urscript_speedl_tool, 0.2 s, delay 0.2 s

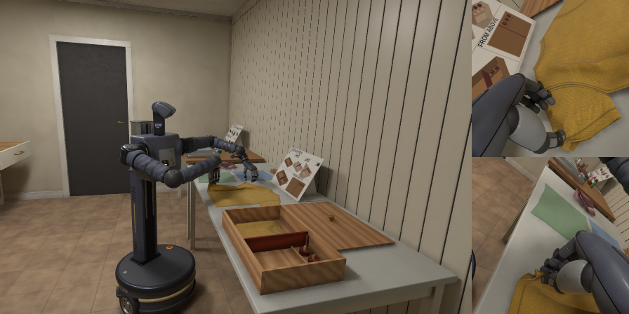R -139 544 1725, -2 99 17, -14 -17 97, 0, tips 14 41 125, 21 52 126, 2 50 127, -13 47 122, -28 49 109. L 118 566 1907, 2 100 -2, -75 3 67, 42, tips 15 -18 125, 21 -75 125, 4 -75 126, -13 -76 121, -28 -77 110. Base. Camera 605, 1 21 98, 100 -4 0

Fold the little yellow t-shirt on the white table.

speedl(in_tool([0.000, 0.000, 0.000, 0.00, 0.00, 0.00]), a=5) # right
rq_move(255) # right
set_thumb([0.000, 0.000, 0.000]) # right
set_index([0.000, 0.000, 0.000]) # right
set_middle([0.000, 0.000, 0.000]) # right
set_ring([0.000, 0.000, 0.000]) # right
set_little([0.000, 0.000, 0.000]) # right
speedl(in_tool([-0.001, 0.002, 0.043, 0.00, 0.00, 0.00]), a=5) # left
rq_move(144) # left
set_thumb([0.000, 0.000, 0.000]) # left
set_index([0.000, 0.000, 0.000]) # left
set_middle([0.000, 0.000, 0.000]) # left
set_ring([0.000, 0.000, 0.000]) # left
set_little([0.000, 0.000, 0.000]) # left
set_base([0.000, 0.000, 0.00])
